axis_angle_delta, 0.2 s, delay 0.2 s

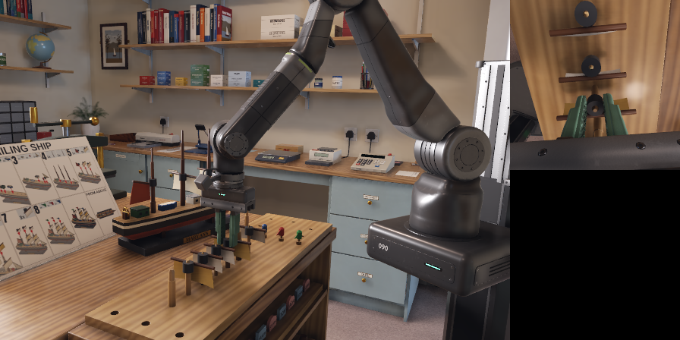R 490 -236 84, 0 0 -100, 51 -86 0, 20. Base. Camera 928 543 403, -54 -82 -18, -84 54 3

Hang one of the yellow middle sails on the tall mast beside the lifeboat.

position: -0.1 -0.2 3.0; rotation: 0.12 -0.27 -0.96 0.3; gripper: 1.2
base: 0.0 0.0 0.0
